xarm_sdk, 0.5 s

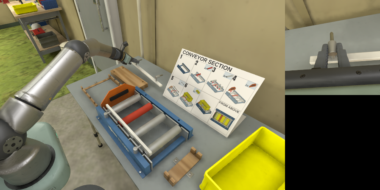R 782 392 105, 82 -7 -56, -9 -100 -1, 17. Base. Camera 227 -476 657, 42 63 -65, 80 -60 -6
arm.set_servo_cartesian([781.8, 392.0, 105.1, -179.0, -55.6, -6.1])
arm.set_gripper_position(131)
base.move(0.0, 0.0, 0.0)

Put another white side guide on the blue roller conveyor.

arm.set_servo_cartesian([727.6, 281.5, 132.1, -180.3, -24.9, -2.9])
arm.set_gripper_position(56)
base.move(0.0, -0.1, 0.0)
